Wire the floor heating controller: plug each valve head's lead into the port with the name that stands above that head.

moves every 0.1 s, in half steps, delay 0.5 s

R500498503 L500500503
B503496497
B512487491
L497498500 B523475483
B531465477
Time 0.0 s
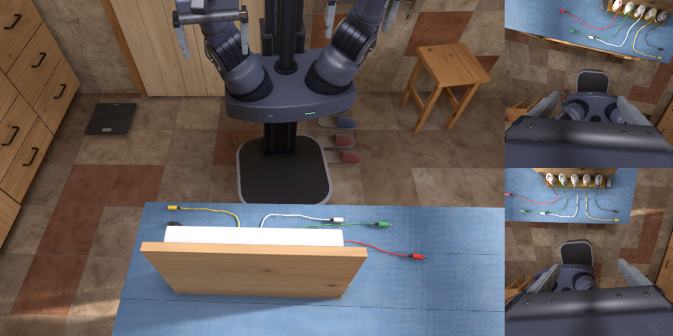C555 R477608399500600500400500494110e454582467 L551606410500600500400500493110e588581471

B534461474
B533462474
R504498505 B528468478
B519479486
B509491494
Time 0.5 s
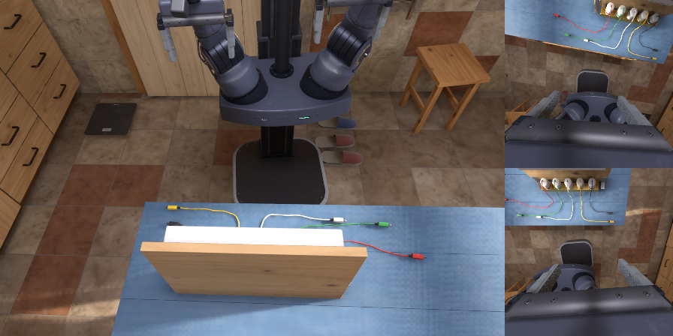C555 R464608393500600500400500498110e443582461 L538607400499600500400499498110e577581459

hold
hold
hold
hold
hold
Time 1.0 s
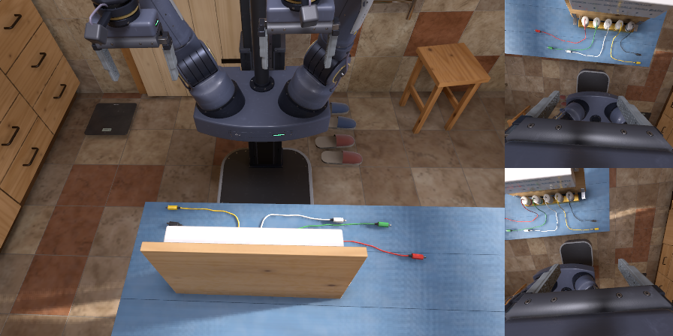C555 R442608383500600500400500505110e427582453 L517606386500600500400500504110e561581443

hold
hold
R498530494497516502460 L526514498496500501500
R494564485495532506460 L554532493490500500500
R492590481494544509460 L579544490486500501500
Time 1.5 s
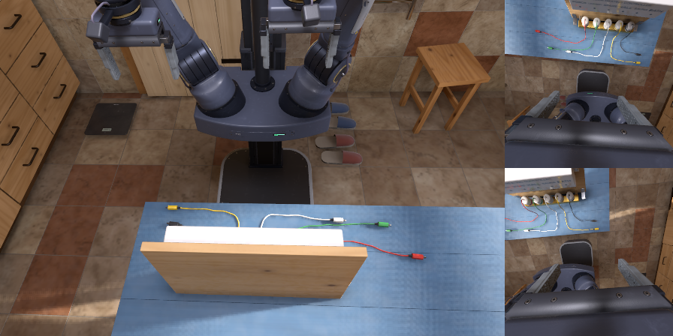C555 R443608383500600500400500505110e428582453 L518607386500600500400500504110e561581442

R489608478493552510460 L593552489484500502500
R488616474490558510460 L599556487484500502500
R488616474490558510460 L598556486483500500500
R487616475490558510500 L597556487483500500500
R487616475491558511500 L598556489483500500500
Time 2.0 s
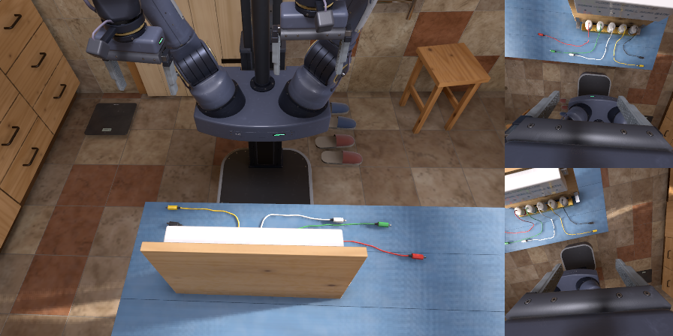C555 R442620380496600498403496525086e426582455 L528613384500600494400500504110e569581449

R488614474491558511500 L595554488483500500500
R487618472490558510500 L591554489484500499500
R486618473488558511500 L577546491487500499500
R486620473489560513500 L564536493487500499500
R488618474490558510500 L548526495490500500500
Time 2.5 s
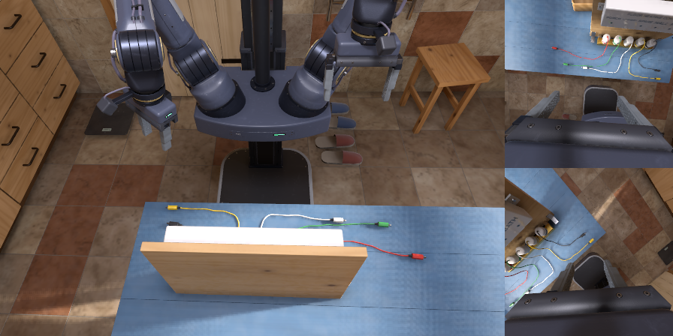C555 R438653373483599496431492572041e428582450 L555629380498598478400499505110e582584465

R488616477490554510500 L532518497494500499500
R489620481491548509500 L517508500
R491616484493540507500
R493600490494528505500
R495586496495520504500
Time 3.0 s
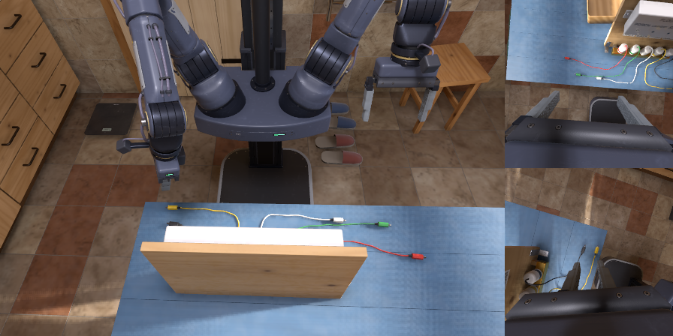C555 R435685365472596500480494598031e438587430 L574640377498594467400500505110e586587474

R496564501497512502500
R498542501497506500500
R500522500499502498500
hold
hold
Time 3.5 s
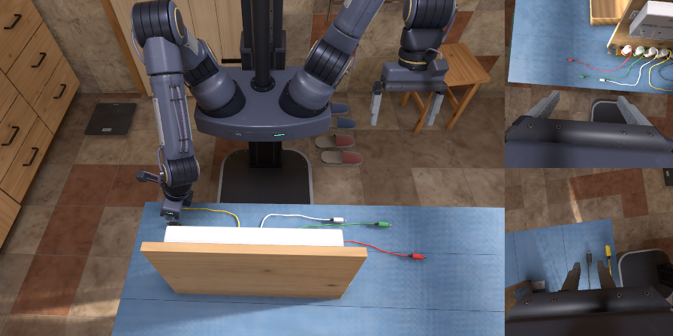C555 R433715361466594505514499599031e448600409 L577642377499594466400500505110e586587475

R500498503
hold
hold
hold
hold
hold
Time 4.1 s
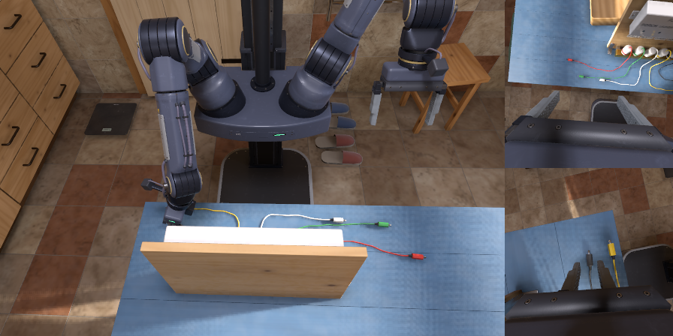C555 R433721361466594506516500599031e450603406 L577642377499594466400500505110e586587475

R500498503 L498498504
hold
L498498504
R498498501
hold
R497502502
R492524503
R489546505
R491548504
R495538504
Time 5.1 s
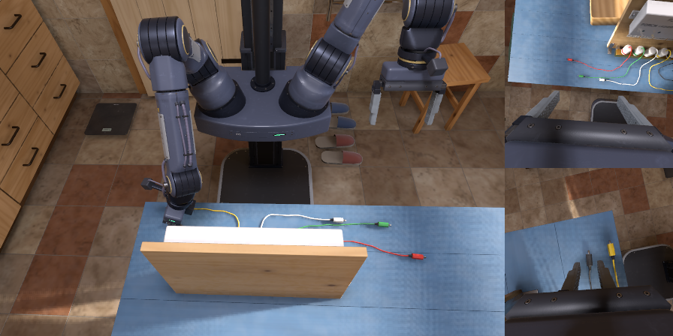C555 R433720361466594506516500599031e450603406 L576642377499594466400500505110e586587475

R498520501
hold
hold
hold
hold
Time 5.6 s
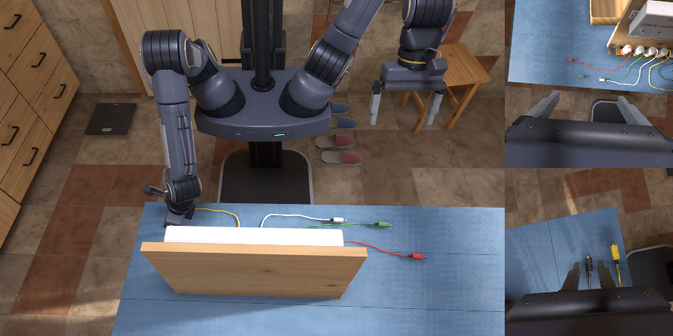C555 R431730362466594506516500599031e451609401 L576642377499594466400500505110e586587475

R500498503500500500469
hold
hold
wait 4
R498500501
R500482500500494500500
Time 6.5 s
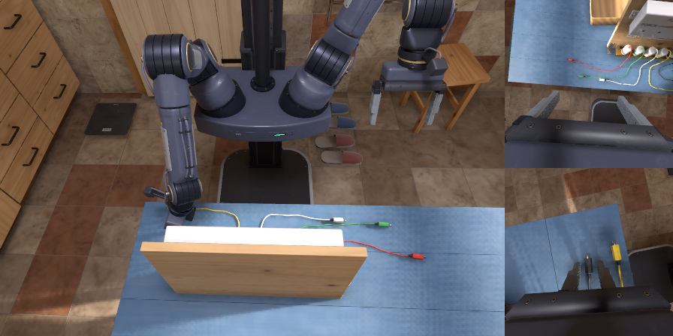C555 R431731362466594506516500599021e451609401 L576642377499594466400500505110e586587475

R504450499500482500500
R512416499500468500500
R519392499500454500500
R524386495500446500500e466434579
R530394491500442500500
R535408487500442500500
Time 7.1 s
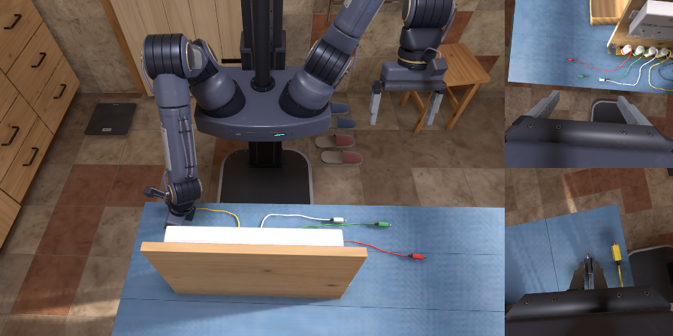C555 R431728362466594505513500599013e450606403 L576642377499594466400500505110e586587475

R539422486501442502500
R544432486500440500500
R545440484500440500500
R544448483500442500500
R548452480500440500500
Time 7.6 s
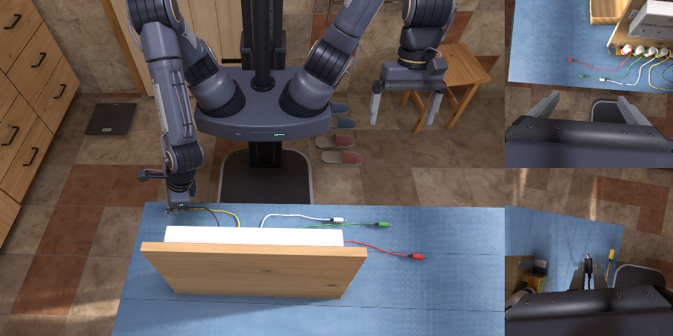C555 R437703360467594490472500596013e444592420 L576642377499594466400500505110e586587475

R552458480500440500500
R554458476500440500500
R561462471500440500500
R566466462500442500500
R564478452500456500500
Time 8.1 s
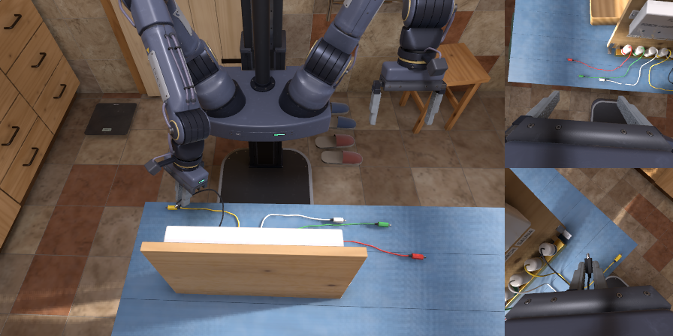C555 R450684355479594473421500562013e437586432 L576642377499594466400500505110e586587475

R554494441499476498500
R537502441499490498500
R515502452
R503500470
R499498488
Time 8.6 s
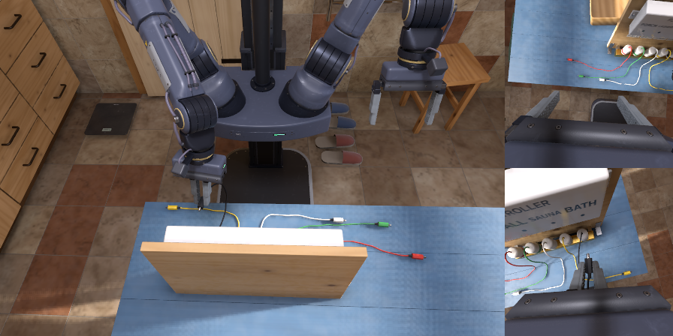C555 R466674346495594466401499512013e436588428 L576642377499594466400500505110e586587475

hold
hold
hold
hold
hold
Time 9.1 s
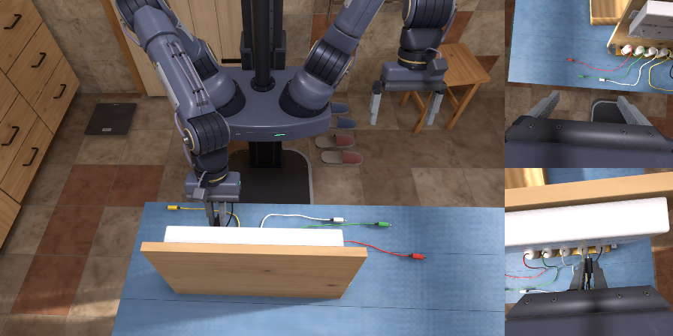C555 R473674333498594466400500505013e440593419 L576642377499594466400500505110e586587475

hold
R499500496
R499500488
R498500487
R497498490
R497498490
R499498488
R499500488
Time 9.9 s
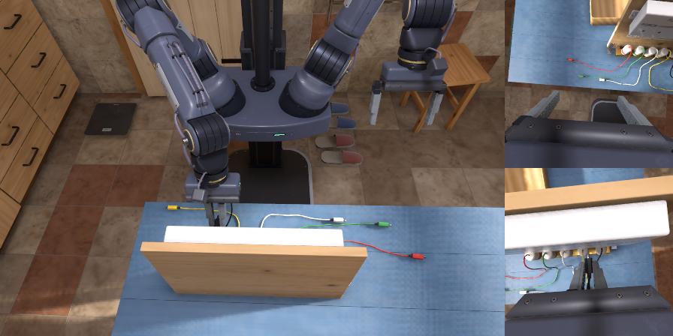C555 R473674332498594466400500505013e440593418 L576642377499594466400500505110e586587475

R498500487
R498500484
R497500482
R498500484
R499500481
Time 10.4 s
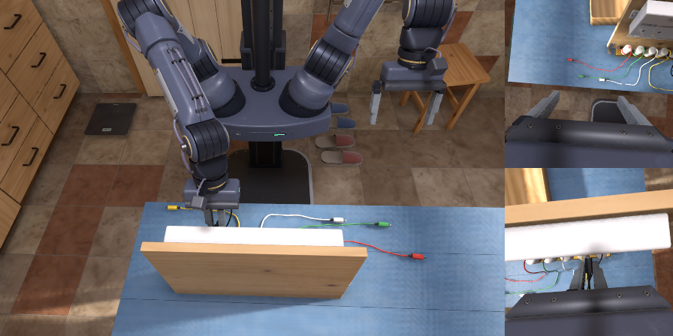C555 R473674330498594466400500505013e441595417 L576641377499594466400500505110e586587475

R498500484
R499500488
R499500496
R498500501
hold
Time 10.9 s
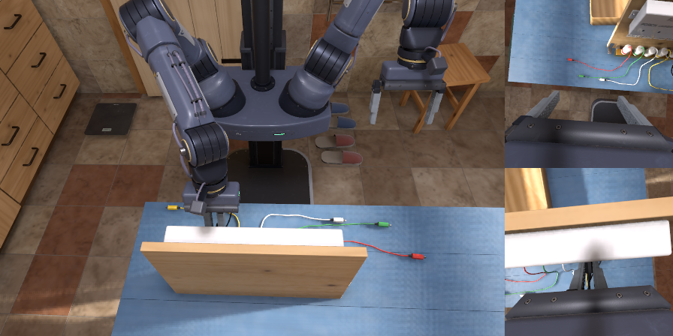C555 R473674328498595468400500505013e442596415 L576641378499594466400500505110e586587475

R498500501
hold
hold
R500500500500500500518
hold
